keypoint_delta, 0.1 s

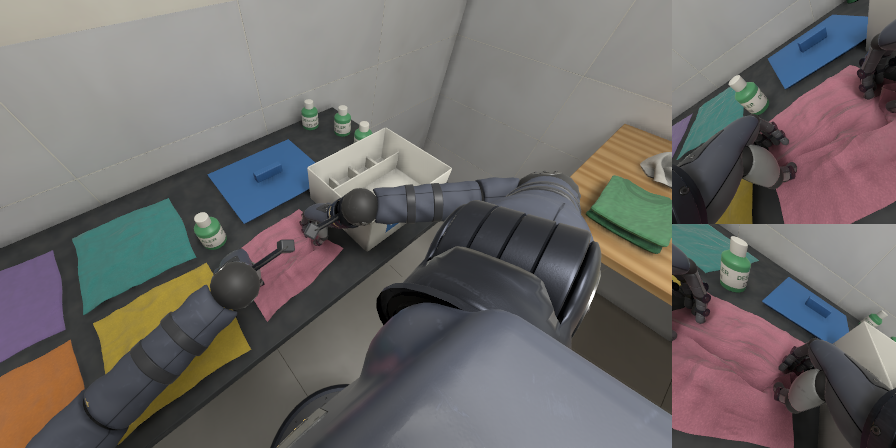R -57 585 409, -13 99 -8, -64 -2 77, 26, tips 17 37 121, 20 72 125, 5 83 125, -13 89 122, -28 91 109. L -189 585 299, 11 99 10, 63 1 -78, 36, tips 17 -31 124, 21 -77 126, 4 -86 125, -12 -91 122, -28 -92 108. Base. Head -48 52. Camera 601, 0 79 62, 100 0 0

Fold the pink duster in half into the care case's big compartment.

R500502500521500476481499524t498470503i501517500m499507500r500503500l500503499 L499503500482500522517501478t500492496i500514497m500519498r500518500l500517501 B500500500
